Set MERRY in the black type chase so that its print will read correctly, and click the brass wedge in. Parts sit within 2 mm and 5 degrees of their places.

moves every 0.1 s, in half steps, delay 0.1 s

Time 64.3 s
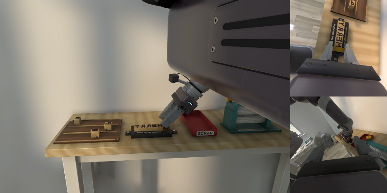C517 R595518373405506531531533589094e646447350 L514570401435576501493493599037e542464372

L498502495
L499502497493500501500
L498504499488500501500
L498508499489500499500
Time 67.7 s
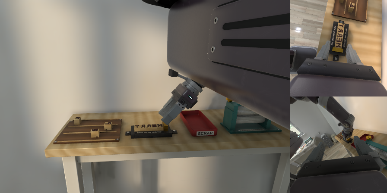C517 R595518373405506531531533589094e646447350 L515563401435576494493501600052e542459372

L518426487
L523428487
L524434485498500499500
L523444487
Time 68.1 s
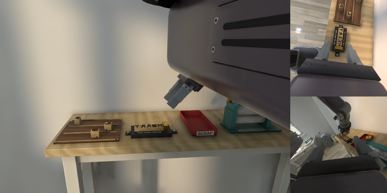C517 R595518373405506531531533589094e646447350 L520548399435576495494501600052e544445369

L517460489
L512478490500500500500
L508492493
hold
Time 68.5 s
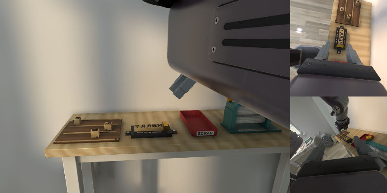C517 R595518373405506531531533589094e646447350 L523543397435576495495502600052e546440366

hold
hold
hold
hold
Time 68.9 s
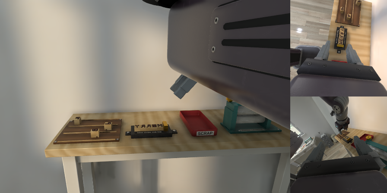C517 R595518373405506531531533589094e646447350 L524543397435576495494502600052e546440366

hold
hold
hold
hold
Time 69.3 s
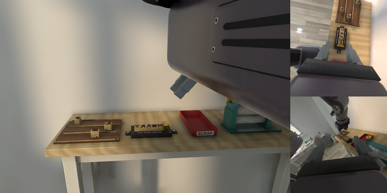C517 R595518373405506531531533589094e646447350 L524543397435576495494502600052e546440366

done
